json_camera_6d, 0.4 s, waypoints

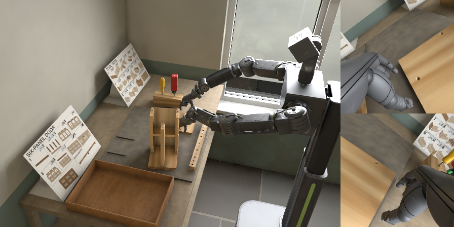R 102 -26 2207, -5 90 44, -97 -14 18, 37, tips 13 5 105, 13 73 106, 5 36 63, -8 34 56, -18 33 50. L 53 98 2030, 2 70 71, 97 15 -17, 37, tips 13 -5 104, 13 -73 105, 5 -37 62, -8 -34 56, -18 -33 50. Base. Camera 2134, 2 -81 -58
{"right": {"position": [0.102, -0.026, 2.207], "rotation": [-0.227, 0.415, -0.881, -0.973, -0.143, 0.183], "gripper": 0.037, "thumb": [0.013, 0.005, 0.105], "index": [0.013, 0.073, 0.106], "middle": [0.005, 0.036, 0.063], "ring": [-0.008, 0.034, 0.056], "little": [-0.018, 0.033, 0.050]}, "left": {"position": [0.053, 0.098, 2.030], "rotation": [0.225, -0.700, 0.678, 0.974, 0.146, -0.173], "gripper": 0.037, "thumb": [0.013, -0.005, 0.104], "index": [0.013, -0.073, 0.105], "middle": [0.005, -0.037, 0.062], "ring": [-0.008, -0.034, 0.056], "little": [-0.018, -0.033, 0.050]}, "base": [0.000, 0.000, 0.000]}

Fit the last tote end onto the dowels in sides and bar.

{"right": {"position": [0.100, -0.004, 2.212], "rotation": [-0.217, 0.421, -0.881, -0.975, -0.145, 0.171], "gripper": 0.037, "thumb": [0.013, 0.005, 0.105], "index": [0.013, 0.073, 0.106], "middle": [0.005, 0.036, 0.063], "ring": [-0.008, 0.034, 0.056], "little": [-0.018, 0.033, 0.051]}, "left": {"position": [0.054, 0.111, 2.049], "rotation": [0.233, -0.698, 0.677, 0.972, 0.149, -0.180], "gripper": 0.037, "thumb": [0.013, -0.005, 0.104], "index": [0.013, -0.073, 0.105], "middle": [0.005, -0.037, 0.062], "ring": [-0.008, -0.034, 0.056], "little": [-0.018, -0.033, 0.050]}, "base": [0.000, 0.000, 0.000]}
